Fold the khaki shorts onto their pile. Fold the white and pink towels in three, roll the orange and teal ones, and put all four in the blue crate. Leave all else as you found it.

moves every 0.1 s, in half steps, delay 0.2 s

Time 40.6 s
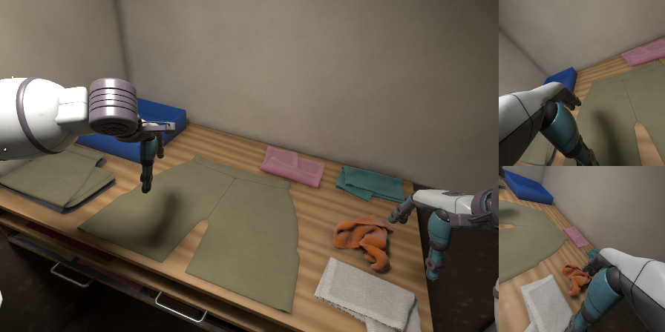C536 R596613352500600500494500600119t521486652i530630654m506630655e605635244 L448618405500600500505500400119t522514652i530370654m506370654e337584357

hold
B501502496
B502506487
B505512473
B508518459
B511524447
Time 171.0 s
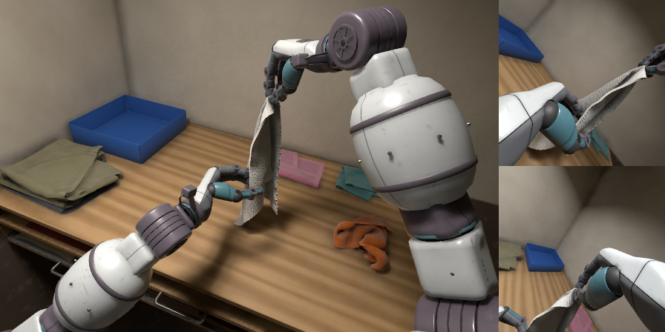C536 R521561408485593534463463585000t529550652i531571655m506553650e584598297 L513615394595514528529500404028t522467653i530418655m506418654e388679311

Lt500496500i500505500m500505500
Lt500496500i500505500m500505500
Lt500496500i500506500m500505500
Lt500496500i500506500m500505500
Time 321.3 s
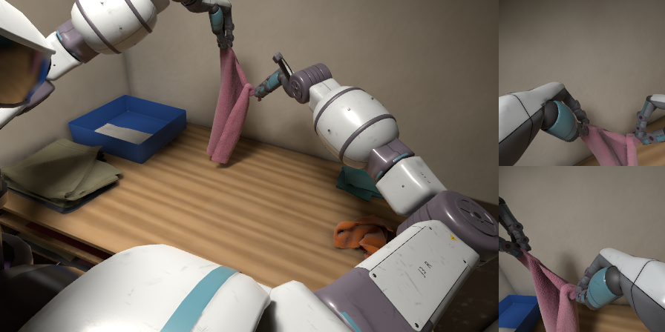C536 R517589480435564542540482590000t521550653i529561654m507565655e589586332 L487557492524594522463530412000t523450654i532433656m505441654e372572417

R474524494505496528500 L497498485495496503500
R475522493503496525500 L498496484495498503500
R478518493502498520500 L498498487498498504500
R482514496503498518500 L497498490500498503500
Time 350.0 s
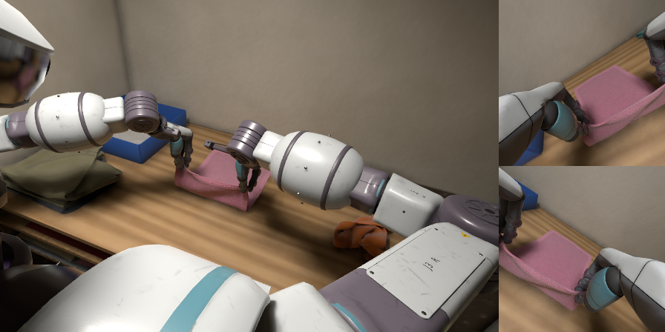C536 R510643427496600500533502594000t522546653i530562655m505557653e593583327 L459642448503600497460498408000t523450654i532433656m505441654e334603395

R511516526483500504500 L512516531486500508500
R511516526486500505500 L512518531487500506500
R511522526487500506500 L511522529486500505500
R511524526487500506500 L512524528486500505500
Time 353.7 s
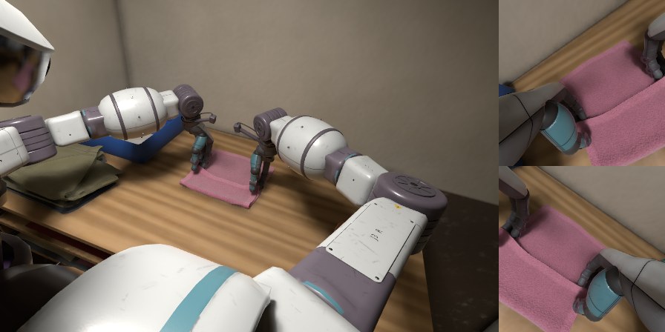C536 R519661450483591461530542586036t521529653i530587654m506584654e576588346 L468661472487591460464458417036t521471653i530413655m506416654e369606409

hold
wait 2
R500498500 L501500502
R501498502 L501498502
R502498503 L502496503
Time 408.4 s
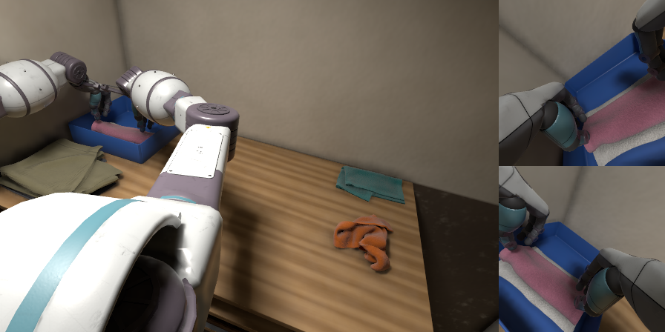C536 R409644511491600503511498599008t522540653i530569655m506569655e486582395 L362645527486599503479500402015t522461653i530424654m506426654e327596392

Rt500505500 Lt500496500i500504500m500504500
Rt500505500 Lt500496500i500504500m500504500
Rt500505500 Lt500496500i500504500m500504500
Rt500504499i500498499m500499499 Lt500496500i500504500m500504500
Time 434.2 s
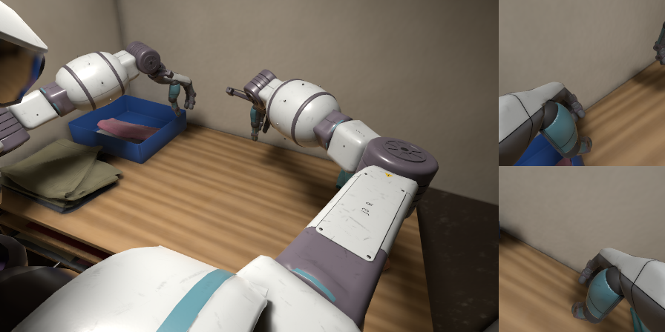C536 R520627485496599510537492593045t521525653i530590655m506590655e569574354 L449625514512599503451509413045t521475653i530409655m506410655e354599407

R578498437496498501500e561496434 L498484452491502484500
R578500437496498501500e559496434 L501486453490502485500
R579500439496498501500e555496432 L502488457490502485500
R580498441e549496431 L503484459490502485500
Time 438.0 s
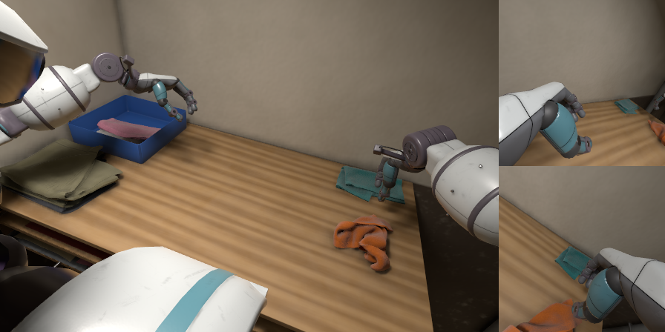C536 R612633420500600500532500595041t521527653i530589655m506589655e612572280 L459607471565570471451509413045t521475653i530409655m506410655e331611390

R524534483500480500500t500506499i500495499m500496499e501504484
R527536483500476500500t500495501i500502500m499500500e501504484
R529536482500476500500m500501500e501508487
R526542482500476500500i500502501e500514490
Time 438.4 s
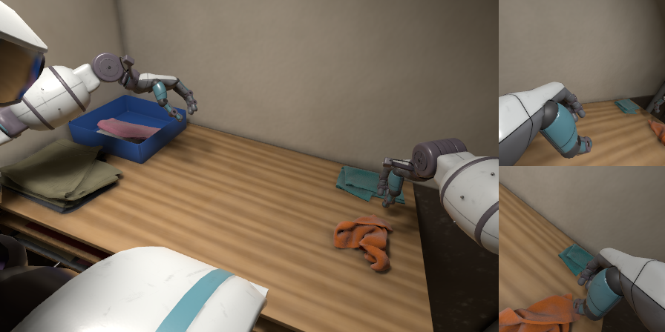C536 R616639417500600500520500598030t522534653i530584654m506585654e612573278 L459607471565570471451509413045t521475653i530409655m506410655e331611389

R527538483503476500500t500498500
R529538482501476502500 L500500500
R526534482500478500500
R521530485500480500500
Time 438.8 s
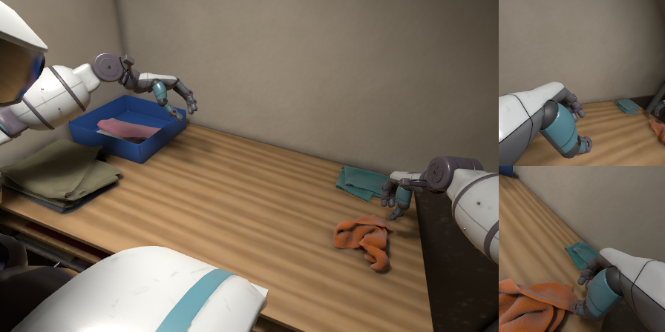C536 R622647414500600500502500600036t522530653i530586655m506586654e612575276 L459607471565570471451509413045t521475653i530409655m506410655e331611389

R515522490500486500500
R508514494500492500500
R503506498
hold
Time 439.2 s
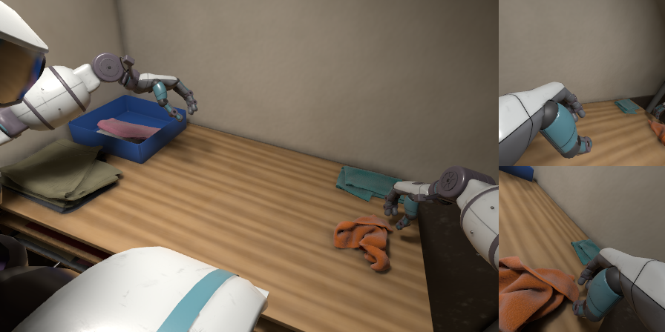C536 R626652411500600500490500599036t522530653i530586655m506586654e612579276 L459608471565570471451509413045t521475653i530409655m506410655e331611389

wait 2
R500504500
R500506500
R501512502498500501500
R502518503
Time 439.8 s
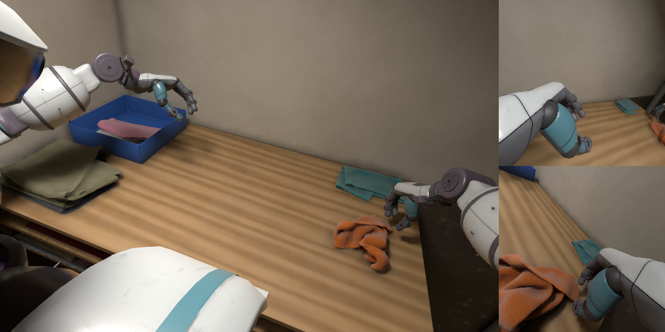C536 R626653411500600500488500599036t522530653i530586655m506586654e612579276 L459607471565570471451509413045t521475653i530409655m506410655e331611389

R502524503
R502526503499500498500
R504526502
R504526502
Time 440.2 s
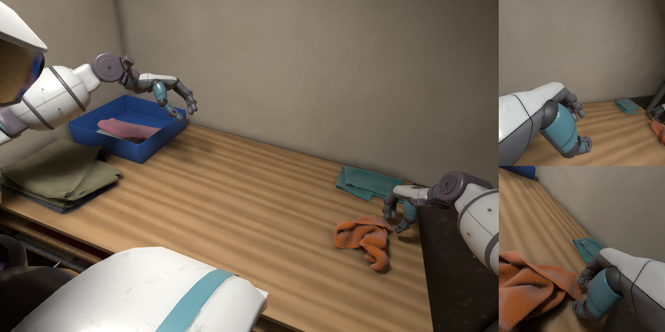C536 R626657411500600500488500599036t522530653i530586655m506586654e611581277 L459608471565570471451509413045t521475653i530409655m506410655e331611389

R503524500
R501520502500500500500e499500508
R501516502
R501512502
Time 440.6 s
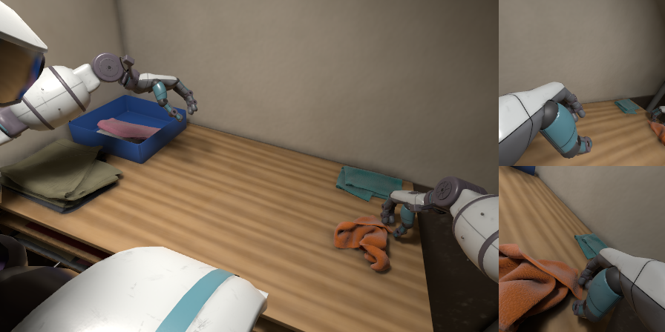C536 R627662412500600499488501599036t522530653i530586655m506586654e611583279 L459608471565570471451509413045t521475653i530409655m506410655e331611389

R500512500497500500500i500502500
hold
hold
hold
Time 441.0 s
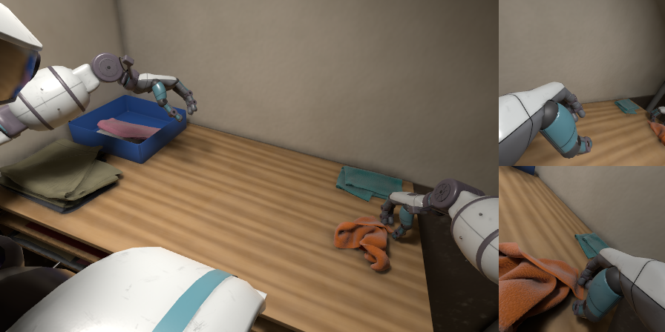C536 R627663412500600499489501599035t522530653i530585654m506586654e610583280 L458608470565570471451509413045t521475653i530409655m506410655e331611389

R502510499500502500500
R500510497502504499500i500503501
R500510497504508499500
R499510496507510500500
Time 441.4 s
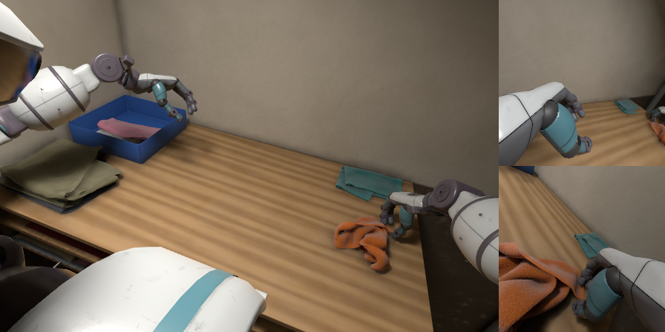C536 R627663412500600500489500599035t522530653i530585654m506586654e610583279 L458608470565570471451509413045t521475653i530409655m506410655e331611389

R499510496507510500500i500504501
R498510497507512500500
R496512498507512500500
R498510497507510500500
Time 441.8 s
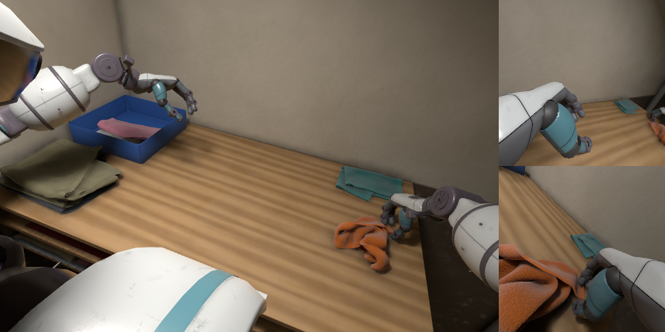C536 R627664411500600506496494600036t522530653i530586654m506586654e611583275 L459607470565570471451509413045t521475653i530409655m506410655e331611389

R498510497504508499500i500504501
R498510497504506499500
R497512500
Rt502499501i500501500
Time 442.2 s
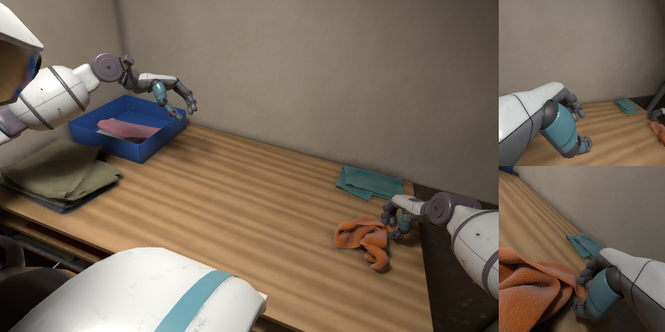C536 R627664411500599511503489599036t520530653i530588655m506586654e612582272 L458607470565570471451509413045t521475653i530409655m506410655e331611389

hold
R498512501
Rt502500500i500497499m500499500
Rt502504500i500494499m500495500
R498514501i500494500
Rm500495500
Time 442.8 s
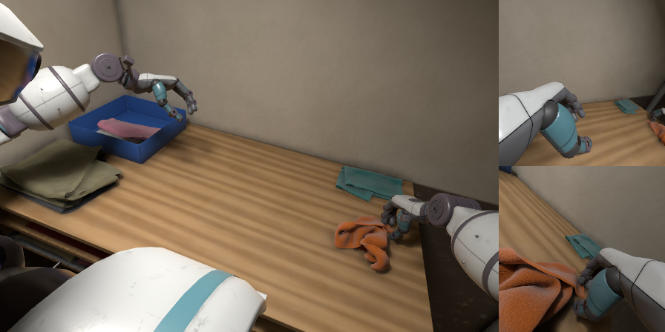C536 R626664411501599511504489599036t520531653i530588655m506586654e612582271 L458607470565570471451509413045t521475653i530409655m506410655e331611389

Rt501505500i500496500m500495500
Ri500494500m500495500
Rt501505500i500494500m500495500
Rt501506500i500494500m500495500
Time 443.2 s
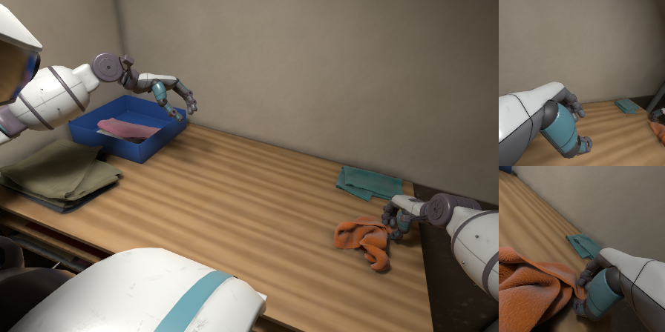C536 R626664411501599511504489599030t520532653i530583655m506581654e612582271 L458607470565570471451509413045t521475653i530409655m506410655e331611389

Ri500493499m500495500
Rt501506500i500492499m500495500
Rt501506500m500495500
Rt501507500i500494500m500495500
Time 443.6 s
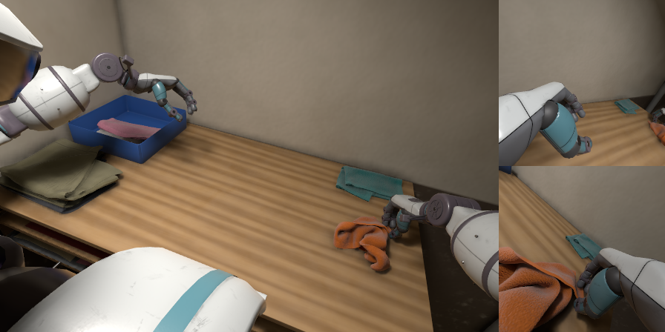C536 R626664411501599511504489599020t520536654i530577655m506574654e612582271 L458607470565570471451509413045t521475653i530409655m506410655e331611389

Rt501507500i500494500m500495500
Rt501507500i500494500m500495500
Rt500507499i500499499m500495500
Rt500507499m500495500
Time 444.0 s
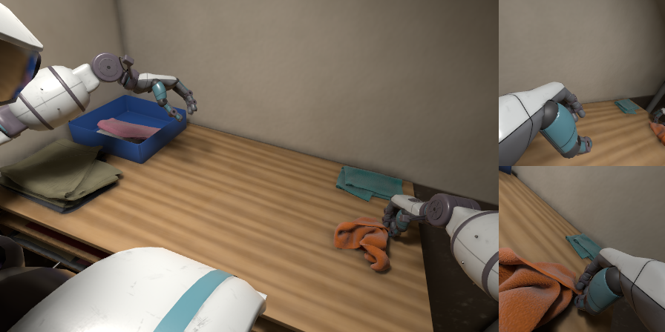C536 R626664411501599512504488599008t521541654i530571655m506568655e612582271 L458607470565570471451509413045t521475653i530409655m506410655e331611389

Rt500506499m500495500
Rt500505500
Rt500504500
Rt500505500
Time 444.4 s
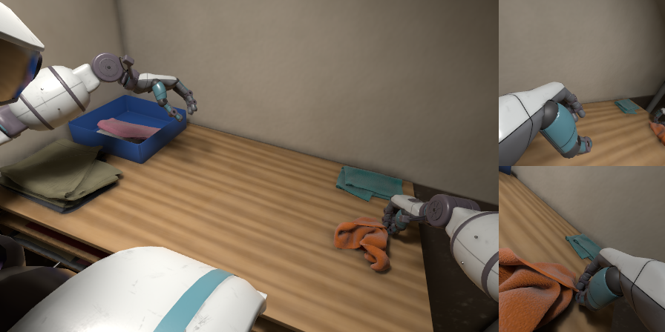C536 R626664412500599512504488599000t521549653i530571655m506562655e612582271 L458607471565570471451509413045t521475653i530409655m506410655e331611389

Rt501506498i500496499m500497499
Rt502519493i500488496m500493496
Rt504531486i499480492m501489494
Rt504535483i499477490m501489493
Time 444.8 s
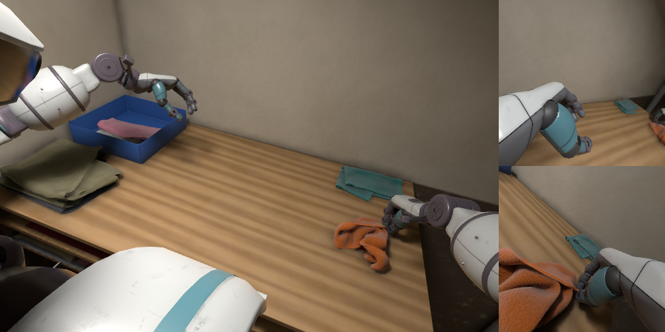C536 R626664411500599512504488599000t521551654i530571655m506561655e612582271 L458607470565570471451509413045t521475653i530409655m506410655e331611389

hold
R500512497
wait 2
R500508497
R500504497497500502500
R499494498
